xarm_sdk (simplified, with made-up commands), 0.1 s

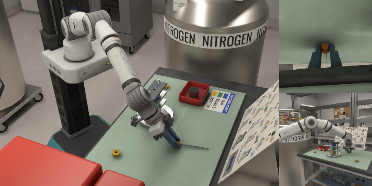R 858 -78 28, 46 36 -81, -61 79 1, 18. Base. Camera 1519 -741 900, -65 50 -57, 64 77 -5
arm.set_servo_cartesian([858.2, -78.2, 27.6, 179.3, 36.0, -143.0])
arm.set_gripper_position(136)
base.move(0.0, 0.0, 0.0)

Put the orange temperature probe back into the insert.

arm.set_servo_cartesian([858.2, -78.2, 27.8, 179.3, 36.1, -143.0])
arm.set_gripper_position(68)
